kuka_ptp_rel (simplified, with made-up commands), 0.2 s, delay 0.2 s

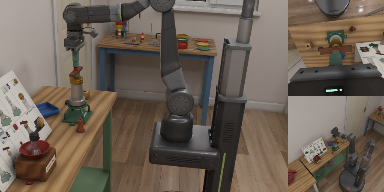R joints -6 20 75 0 84 8, 522 -19 259, 0 0 -100, 4 100 0, 0. Torso joints 367. Base. Camera 89 1390 737, 8 -92 -39, -99 -11 5

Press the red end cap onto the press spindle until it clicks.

PTP_REL {A1 0.02, A2 -0.01, A3 -0.13, A4 0.00, A5 0.14, A6 -0.02}
GRIP(39.1)
